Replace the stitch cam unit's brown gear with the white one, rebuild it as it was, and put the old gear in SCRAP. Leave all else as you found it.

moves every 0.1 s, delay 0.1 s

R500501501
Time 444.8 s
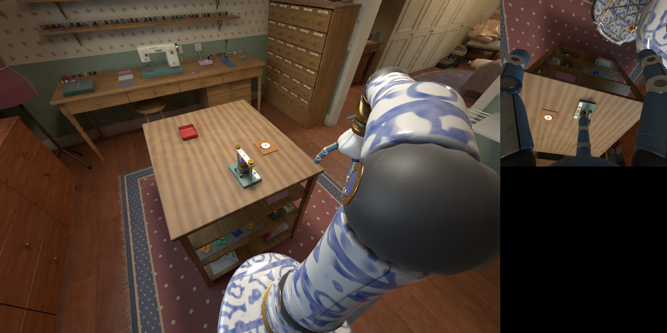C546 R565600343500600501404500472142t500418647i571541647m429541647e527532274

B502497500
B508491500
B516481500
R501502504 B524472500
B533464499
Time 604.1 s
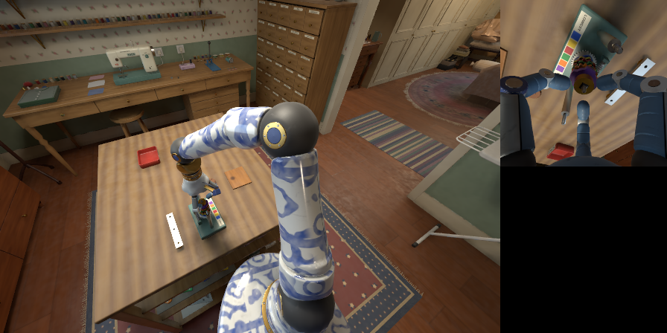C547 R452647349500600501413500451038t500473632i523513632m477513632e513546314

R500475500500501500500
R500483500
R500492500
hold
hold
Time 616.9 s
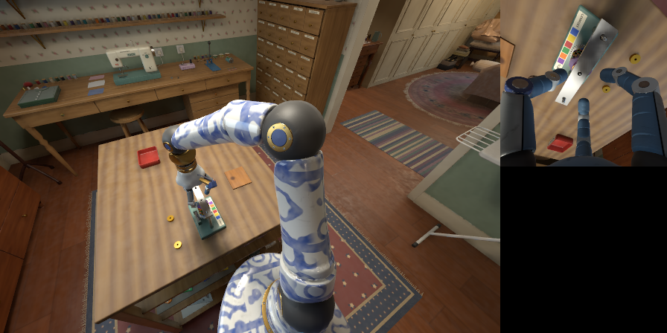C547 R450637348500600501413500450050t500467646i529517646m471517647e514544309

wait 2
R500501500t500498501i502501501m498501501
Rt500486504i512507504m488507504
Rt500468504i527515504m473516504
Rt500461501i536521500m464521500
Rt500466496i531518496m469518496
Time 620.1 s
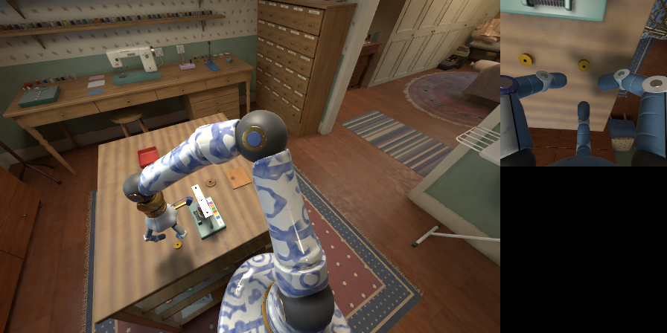C547 R431654320500600500511500401042t500469634i524514633m476514633e502553319

R500524499500485501500t500498499
R500524500500485500500t500502496
R500522500500486500500t500505496
R500519500500488500500
R500512500500493500500
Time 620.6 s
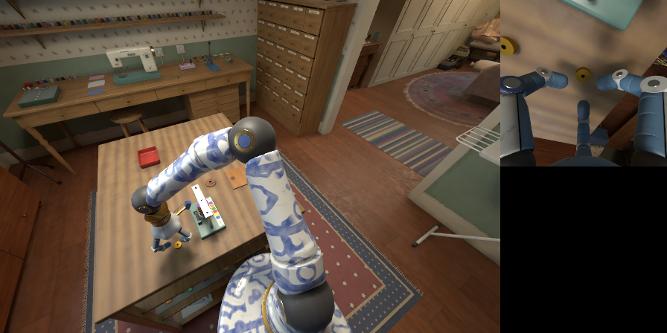C547 R430667320500600500541500409039t500471633i523513633m477513633e498561326

Rt500502500
hold
hold
hold
R500505500
R500510499
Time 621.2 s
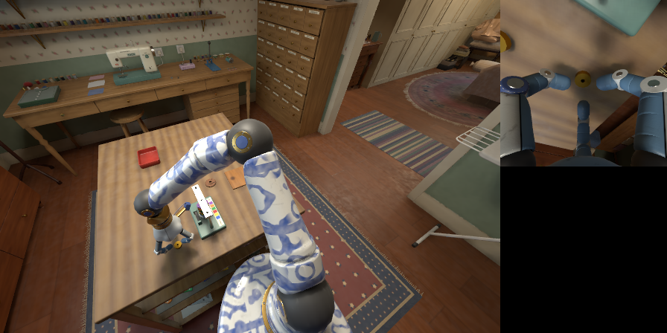C547 R430669320500600500544500410037t500473633i523513633m477513633e498562326

R499516498
R498518498e494509505
R498516499
R499513499
R500508499
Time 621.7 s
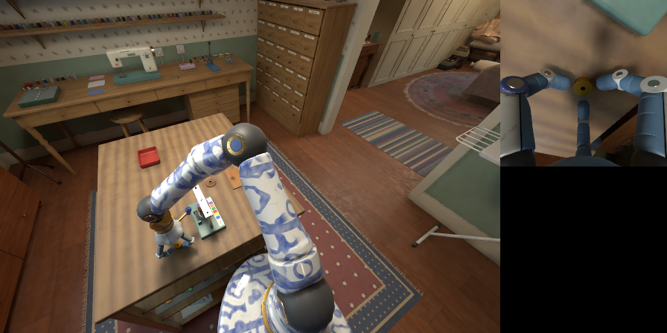C547 R430676319500600500544500410037t500473633i523513633m477513633e495566328

hold
hold
Rt500503500i497498500m502499500
Rt500505500i495497500m504498500
Rm504498500
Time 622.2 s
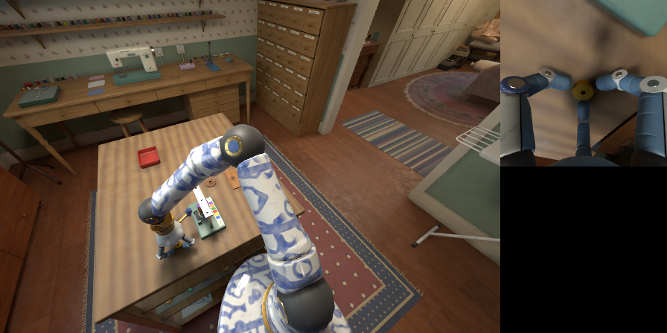C547 R430678319500600500544500410035t500474633i522513633m478513633e494566328

Rt500504500i495497500m504498500
Rt500503500i495497500m504498500
Rt500503500i495497500m504497500
Rt500499500i500500499m504497500
Rt500501498i496498497m504498498
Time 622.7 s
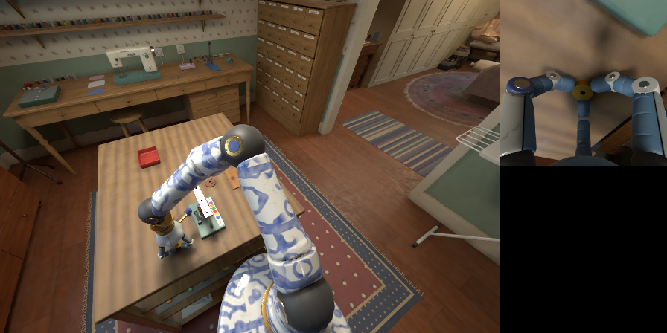C547 R430678319500600500544500410024t500479633i516509634m482510633e494566328

Rt500505496i492496494m507496494
Ri492495495m506497495
Ri493496496
hold
hold
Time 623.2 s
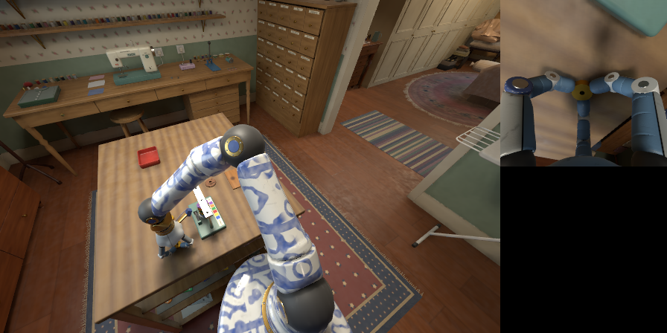C547 R430678319500600500544500410022t500479632i515509632m484509632e494566328

R500496500
R500491500
R500485500
R500479500
R500472500
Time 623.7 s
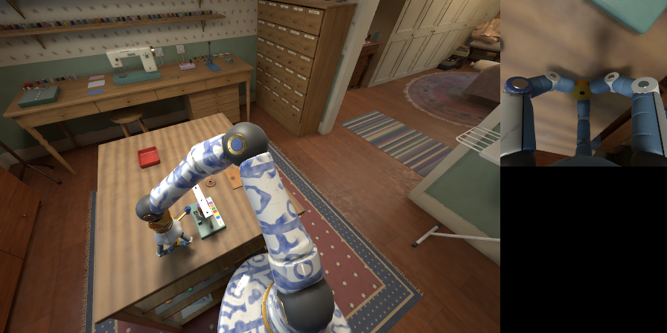C547 R430671319500600500544500410022t500479632i515509632m484509632e496563327

R500467500
R501462500i494496496m506496496
R502459501t500506497i493495496m507495496
R506459503t500507497i491494495m508494495
R511461506t500507496i491494494
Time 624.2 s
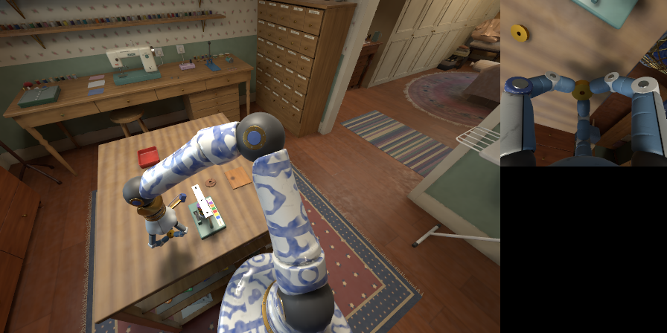C547 R430653319500600500544500410022t500479632i515508632m484509631e502556322

R519466511
R526472515e531486491
R532480518e533489492
R535487519
R535494519
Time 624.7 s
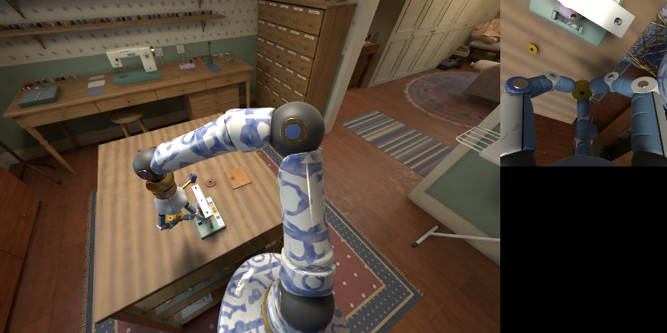C547 R444637327499600500544501410021t500479632i515508632m484509631e520547315

R532499518
R527501516t500506497i493495496m506495496
R522501512t500505498i494496497m505496497
R516501509
R511501506t500505497i494496496
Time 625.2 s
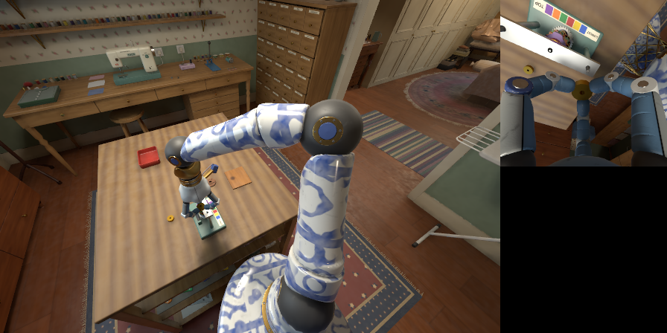C547 R457636334500600500544500410022t500479632i516508632m484509632e530545313

hold
R502501501
hold
hold
R500506499
R501511499
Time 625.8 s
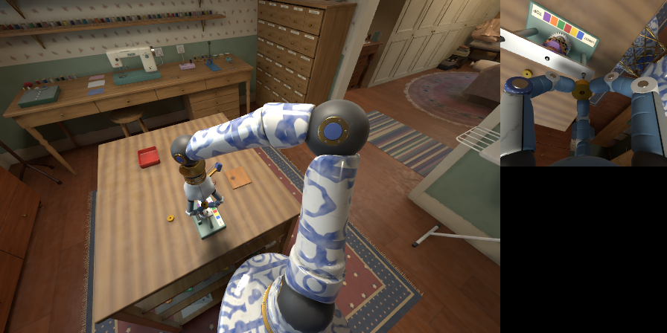C547 R459636336500600500544500410022t500479632i516508632m484509632e532545312

R501513499
R501512499
R501511499
R500510500
R500509500
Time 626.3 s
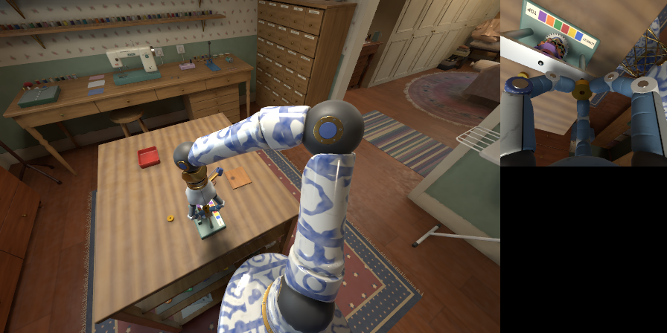C547 R460642335500600500544500410022t500479632i516508632m484509632e531546314

R500508500
hold
Ri494495496m505495496
R500502500t500506497i493495496m506494496
Rt500505497i494495496m505495496
R500502500500504500500t500507496i492494494m508494495
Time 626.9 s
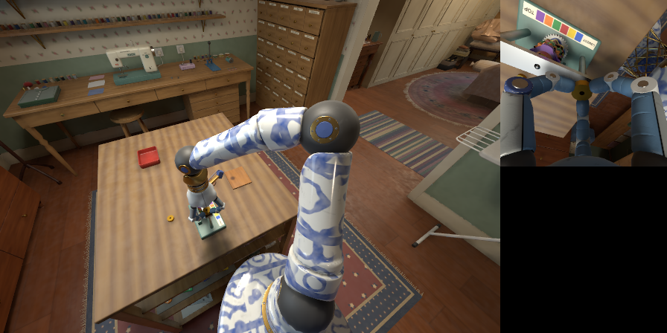C547 R460644335500600500544500410022t500479632i515508632m484508632e530547315

R500502500500524500500t500509495i489493492m510493493
R500502500500546501500
R499502500500558501500m510493493
R499501500500560500500
R500501500500561500500
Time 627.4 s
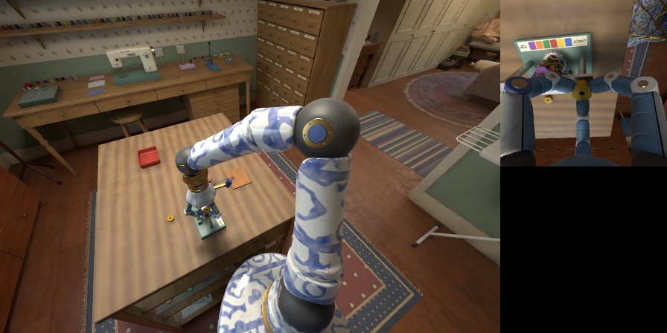C547 R459644335499600500479500402021t500479632i516507632m484508631e526543309

R500501501500561500500
R500501501500561500500
R500501501500560500500
R500501501500560500500
R501501501500561500500
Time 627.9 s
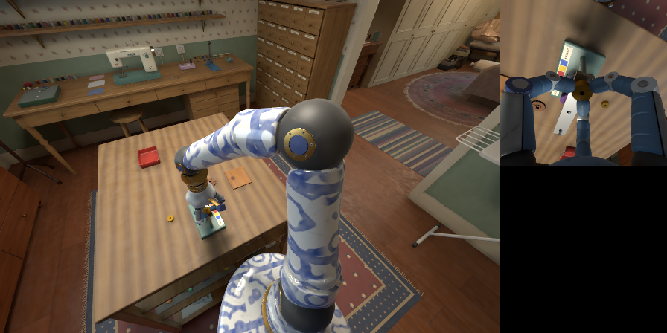C547 R459644335499600500401500485021t500480632i516507632m484508631e518538300

R501501501500561500500
R501501501500560500500
R501501500501561500500
R502501500501560500500
R502501500500561500500
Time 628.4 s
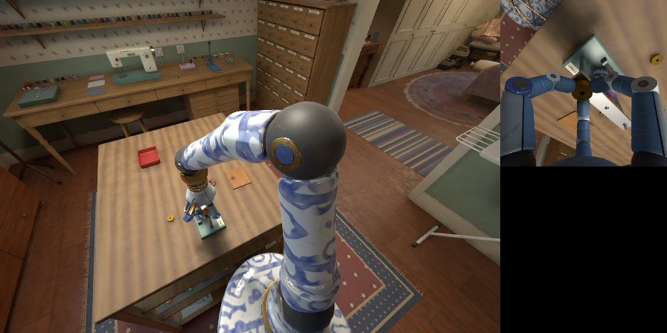C547 R459644336499600501433499574021t500480632i516507632m484509631e514537296

R502501500500561500500
R502501500500561500500e499499495
R502500499500560500500
R502500499500561500500
R501501499501560500500
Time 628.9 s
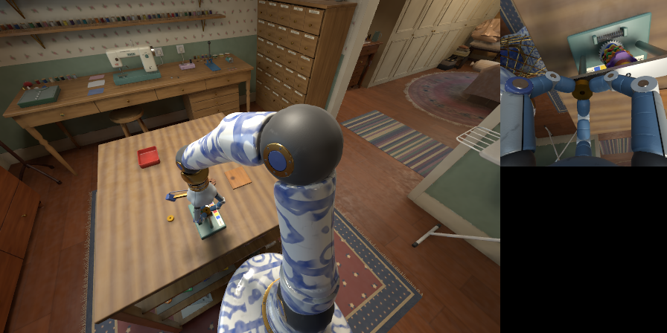C547 R460644336499600500546500589021t500480632i516507632m485509631e512537293

R501501499501561500500
R501500499500560500500
R501500499500561500500
R501500499500560500500t500507496i490495494m507494495
R500500498500561500500t500502499i497498499m503498499
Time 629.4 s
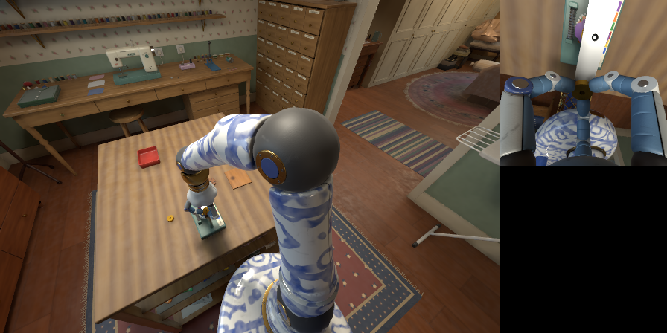C547 R460644336500600501599500510021t500479632i516507632m485508631e510536291

R500500499500557500500t500499500i501500500m500501500
R500501499500536499500t500499500i501501500m499501500
R500501500500514500500t500498499i501501499m498501499
Rt500498499i502502499m498501499
R501501500500500500500t500497500m497501500
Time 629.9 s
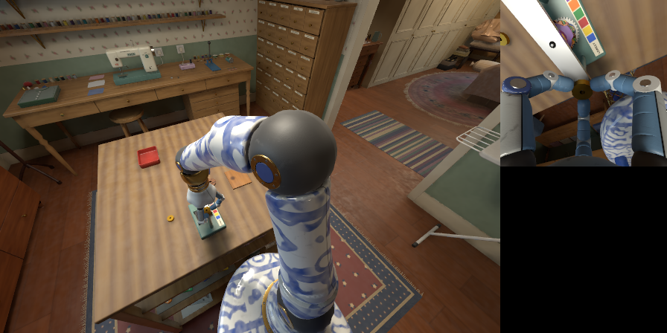C547 R460644335499600500585501447025t500477632i518508632m483510632e509536289

R500501500500496500500t500499500i503502500
R500501500500475500500t500500501i502502501m498501501
R500501500500453500500i501503501m498501501
R500501500500442500500
R500501500500439500500
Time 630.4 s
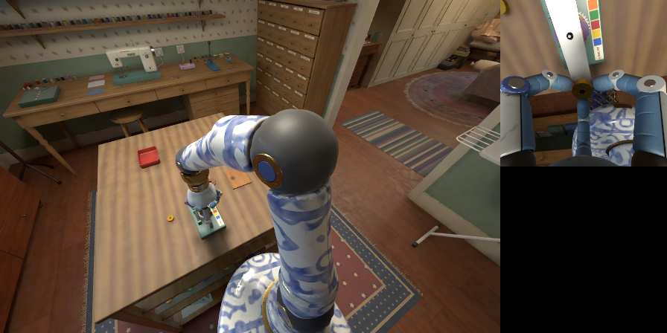C547 R460644335500600501600500500031t500476633i520511632m480511632e510536290

R500501500500439500500
R500501500500439500500e506500505
R500501500500439500500
R500501500500439500500
R500502500500440500500
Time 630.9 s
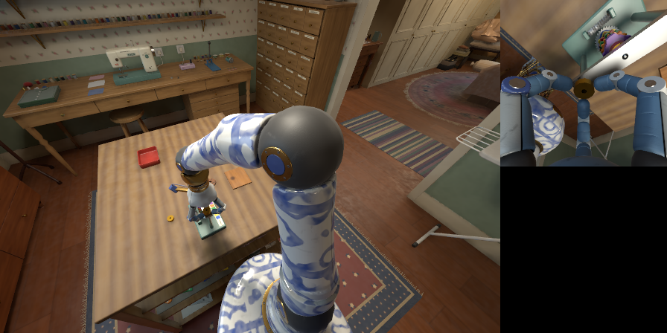C547 R460644335499600501554499584031t500476633i520512632m480512632e512536292

R500502500499440500500
R500501500499439499500
R500501500500440500500
R500501500500440500500
R500501500500439500500e507501507
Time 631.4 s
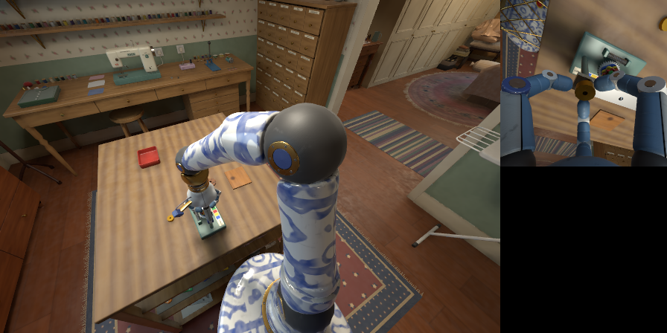C547 R460644335499600501441499581031t500476633i520512632m480512632e514537294

R500501501500439500500
R500501501499440500500
R500501500500439500500
R500501500500440500500
R500501500500440500500
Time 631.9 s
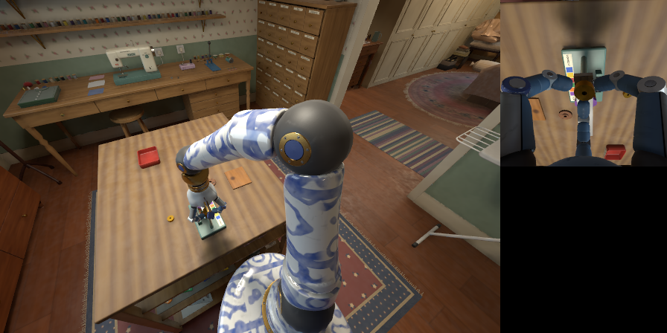C547 R460644336499600501400499495031t500476633i520512632m480512632e517538298

R500501500500439499500e511505512
R500501500500439500500
R500502500500440500500
R500502500500440500500
R499501500500440500500t500504500i498499500m502499500
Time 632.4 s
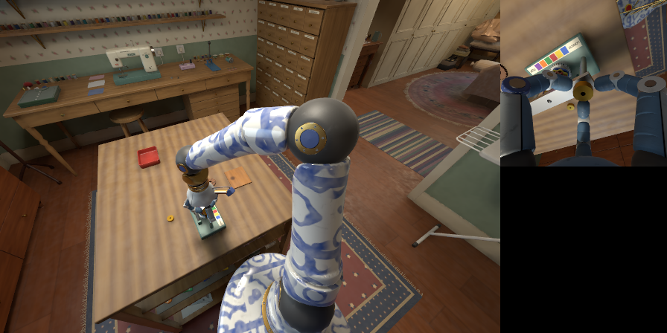C547 R460644335499600501459500409031t500476633i520512632m480512632e523540304

R500501500500439500500t500506500i496498500m504498500
R500501501500444500500
R500501501500464499500t500501500i496498500m504498500
R500501500500486500500t500498500i496497500m499500500
Rt500499499i500500499m501500499
